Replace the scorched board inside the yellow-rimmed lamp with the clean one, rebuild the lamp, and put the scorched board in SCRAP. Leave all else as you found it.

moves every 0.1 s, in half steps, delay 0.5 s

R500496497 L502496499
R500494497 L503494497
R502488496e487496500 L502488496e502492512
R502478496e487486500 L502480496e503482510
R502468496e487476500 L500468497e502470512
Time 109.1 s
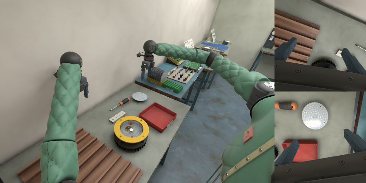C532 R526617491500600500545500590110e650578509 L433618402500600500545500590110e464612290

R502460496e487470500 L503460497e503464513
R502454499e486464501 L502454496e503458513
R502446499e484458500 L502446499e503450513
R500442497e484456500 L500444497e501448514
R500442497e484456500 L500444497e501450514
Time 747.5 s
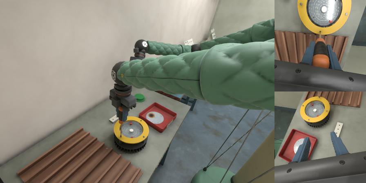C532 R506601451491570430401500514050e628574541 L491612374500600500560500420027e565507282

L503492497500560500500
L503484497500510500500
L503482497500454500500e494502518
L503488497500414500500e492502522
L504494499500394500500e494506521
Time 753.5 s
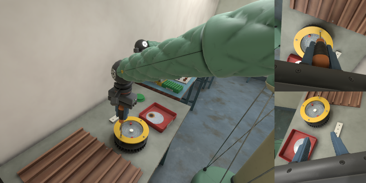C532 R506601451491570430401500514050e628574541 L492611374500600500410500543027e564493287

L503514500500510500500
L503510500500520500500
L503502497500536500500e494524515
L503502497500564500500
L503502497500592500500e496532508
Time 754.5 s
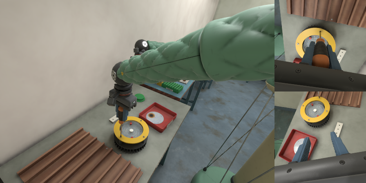C532 R506601451491570430401500514050e628574541 L492612374500600499432500573027e564497287

L503502497500606500500e496528511
L503502497502606499500
L502502499502606499500e494530515
L503502497502606499500
L503502497500608500500e498528510
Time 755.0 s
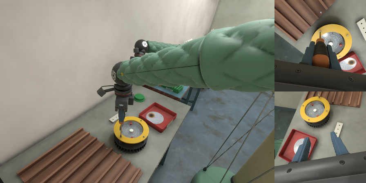C532 R506601451491570430401500514050e628574541 L492612374500600500521500598027e564501285

L503502497503606500500e494528512
L503502497502606499500
L503502497500608500500e494530515
L503502497500608500500e496526514
L503502497502608499500
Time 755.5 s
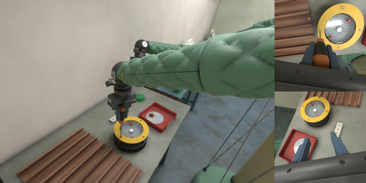C532 R506601451491570430401500514050e628574541 L492613374500600499592500540027e564503283

L503502497502608499500e496524514
L503502497502606499500
L503502497502604499500e497522513
L503502497502606499500
L503502497502606499500e496528514
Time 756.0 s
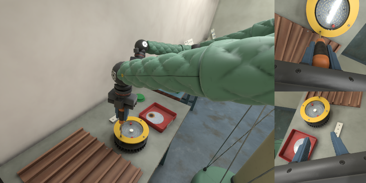C532 R506601451491570430401500514050e627575541 L491613374500600499585500447027e565506282

L503502497500606500500
L503500497502598499500e496522514
L503492497502560499500
L503484497502510499500
L503482497500456500500
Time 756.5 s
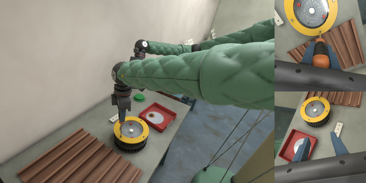C532 R506601451491570430401500514050e628574541 L491613374500600499506499400027e565508282

L503488497500414500500e495504517
L503494497500394500500e494504521
L503496497500394500500
L502498496498394501500e494506521
L500496497498390501500
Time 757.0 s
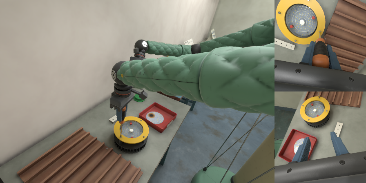C532 R506601451491570430401500514050e628574541 L491611374500600500458500409027e565508281

L502494499500390500500e494502521
L504498499500388500500
L503496497500390500500e494504521
L503498497500392500500
Re484502487 L502496496500390500500e492504522
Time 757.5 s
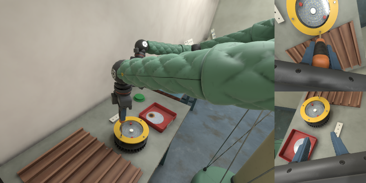C532 R506601451491570430401500514050e628574541 L491611374500600499548499412027e565505281

L503498497500392500500
L502494499500390500500e492504525
L502496499500392500500
L502496499498390501500e493504523
L503496497500392500500e492502525
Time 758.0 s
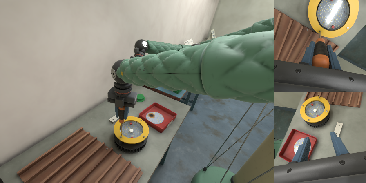C532 R506601451491570430401500514050e628573541 L492611374501600500600499493027e565503282

L504496499500390500500
L503496497500390500500e493502523
L503498497500390500500
L500494497501392502500e493498523
L503496497500390500500
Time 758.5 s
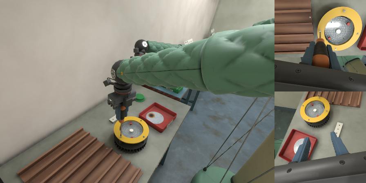C532 R506601451491570430401500514050e628574541 L491611374500600500561500579027e564500284

L502494499500390500500
L503498497500392500500e493500526
L502496496498400501500
L502494499498436501500
L502496499500474500500
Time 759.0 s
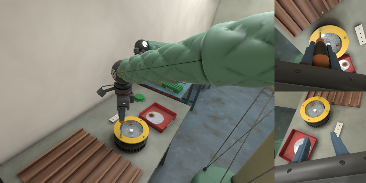C532 R506601451491570430401500514050e628574541 L491611374500600500477500597027e564497285

hold
hold
L503506497500504500500
L503516497500508500500
L503512497500520500500
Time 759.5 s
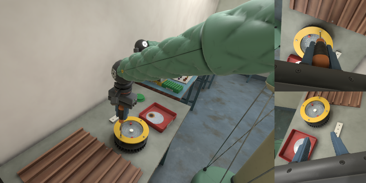C532 R506601451491570430401500513050e628574541 L491611374500600500411500545027e564493288

L503502497501536502500e493528513
L503502497501566502500
L503502497500592500500e496532508
L503502497500604500500
L503502497500604500500e495534509
